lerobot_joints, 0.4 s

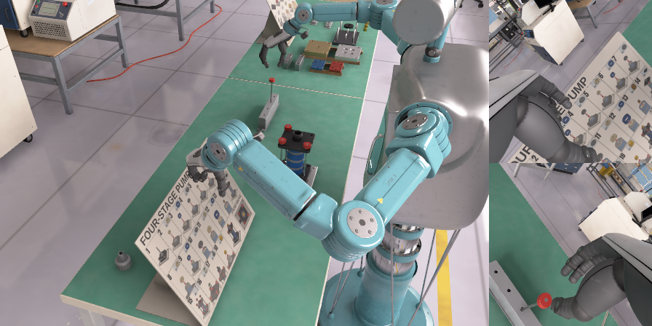R joints 104 69 -104 78 101 -48 -10, 566 -451 1030, 0 0 -100, 96 29 0, 32, tips 15 23 124, 24 70 125, 7 70 125. L joints 64 70 -37 96 88 -77 2, 507 386 1107, -5 -13 -99, -94 34 0, 44, tips 15 -6 124, 15 -87 125, 6 -44 74. Torso joints 337. Base. Camera 191 1106 1783, 24 -75 -62, -95 -30 0
{"right_j1.pos": 104.3, "right_j2.pos": 68.7, "right_j3.pos": -104.0, "right_j4.pos": 78.2, "right_j5.pos": 100.7, "right_j6.pos": -48.0, "right_j7.pos": -10.4, "right_grip.pos": 33, "right_thumb_x.pos": 14.6, "right_thumb_y.pos": 23.3, "right_thumb_z.pos": 124.2, "right_index_x.pos": 24.2, "right_index_y.pos": 70.2, "right_index_z.pos": 125.3, "right_middle_x.pos": 6.5, "right_middle_y.pos": 70.4, "right_middle_z.pos": 125.3, "left_j1.pos": 63.7, "left_j2.pos": 69.9, "left_j3.pos": -36.6, "left_j4.pos": 95.8, "left_j5.pos": 88.2, "left_j6.pos": -76.6, "left_j7.pos": 2.3, "left_grip.pos": 46, "left_thumb_x.pos": 14.8, "left_thumb_y.pos": -6.1, "left_thumb_z.pos": 124.4, "left_index_x.pos": 14.7, "left_index_y.pos": -87.3, "left_index_z.pos": 125.5, "left_middle_x.pos": 6.4, "left_middle_y.pos": -43.6, "left_middle_z.pos": 74.1, "t1.pos": 337.1, "forward.pos": 0.0, "left.pos": 0.0, "turn_left.pos": 0.0}

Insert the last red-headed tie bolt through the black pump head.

{"right_j1.pos": 102.5, "right_j2.pos": 68.1, "right_j3.pos": -103.6, "right_j4.pos": 76.2, "right_j5.pos": 102.0, "right_j6.pos": -46.8, "right_j7.pos": -13.2, "right_grip.pos": 34, "right_thumb_x.pos": 14.4, "right_thumb_y.pos": 23.4, "right_thumb_z.pos": 124.2, "right_index_x.pos": 24.5, "right_index_y.pos": 70.2, "right_index_z.pos": 125.3, "right_middle_x.pos": 6.4, "right_middle_y.pos": 70.9, "right_middle_z.pos": 125.7, "left_j1.pos": 63.7, "left_j2.pos": 69.9, "left_j3.pos": -36.5, "left_j4.pos": 95.8, "left_j5.pos": 88.2, "left_j6.pos": -76.6, "left_j7.pos": 2.3, "left_grip.pos": 46, "left_thumb_x.pos": 14.8, "left_thumb_y.pos": -6.2, "left_thumb_z.pos": 124.4, "left_index_x.pos": 14.7, "left_index_y.pos": -87.5, "left_index_z.pos": 125.5, "left_middle_x.pos": 6.4, "left_middle_y.pos": -43.4, "left_middle_z.pos": 73.7, "t1.pos": 337.2, "forward.pos": 0.1, "left.pos": 0.1, "turn_left.pos": 0.0}
